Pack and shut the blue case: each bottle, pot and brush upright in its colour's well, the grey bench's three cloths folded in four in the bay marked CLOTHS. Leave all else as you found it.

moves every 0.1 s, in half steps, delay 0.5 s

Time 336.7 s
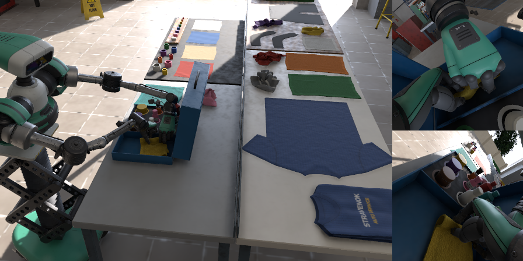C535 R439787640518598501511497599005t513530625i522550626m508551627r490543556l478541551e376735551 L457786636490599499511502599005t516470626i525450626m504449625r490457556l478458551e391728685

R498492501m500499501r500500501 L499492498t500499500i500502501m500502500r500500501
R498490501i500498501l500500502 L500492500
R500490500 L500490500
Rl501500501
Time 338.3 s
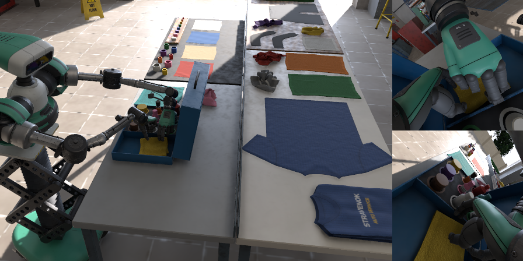C535 R439778640518598501511497599044t515517624i524576626m506576625r490540566l479539559e377732550 L457777636490599499512502599044t515483624i524424626m507424625r490460566l479461559e391725687

R472450449500532509500 L486444540502468495500
R476454449500532509500 L484452541501468497500
R482466458501532506500 L486464535501468497500
R486476465500532504500 L487474528501468497500
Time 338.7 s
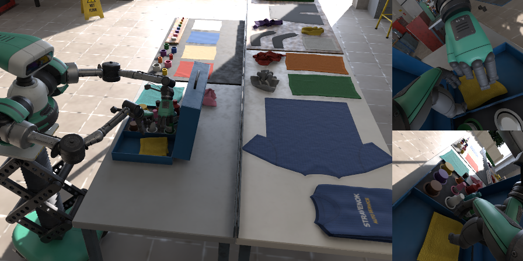C535 R435766635514599499525498597045t515517624i524576626m506577625r490540566l479539559e378726543 L456764640492600499499501600045t515483624i524423626m507423625r490460566l479461559e389720696

R487482468502532504500 L487480528502468499500
R488482470502534504500 L487482528502468499500
R489484468502534504500e490484474 L485484529502468499500
R488484466501532502500 L483486530502468499500
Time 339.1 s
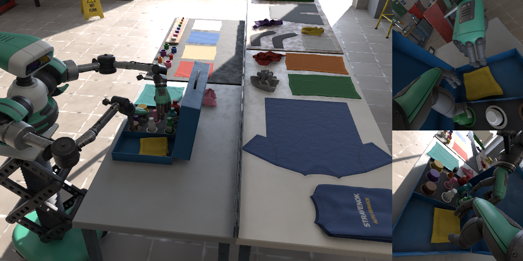C535 R429755624508600497547499588045t515517624i524576626m506577625r490540566l479539559e375722531 L453753648495600498475500597045t515483624i524423626m507423625r490460566l479461559e381716711

R490486465503532501500 L483486530502468499500
R490486465503532501500 L485486529501468497500e465486528
R490486465502532504500 L484486532502468499500e465484525
R488486466502534504500 L484486532502468499500
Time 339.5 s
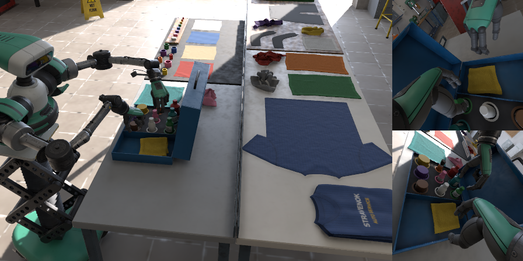C535 R426751617505600497567499574045t515517624i524576626m506577625r490540566l479539559e373720525 L451749655497600498452500588045t515483624i524423626m507423625r490460566l479461559e374714720

R488488466502534504500 L483488530502468499500
R488486466501532502500 L483488530502468499500
R492488469501528502500 L486488527502472499500
R492490475501524502500 L489488523502476499500
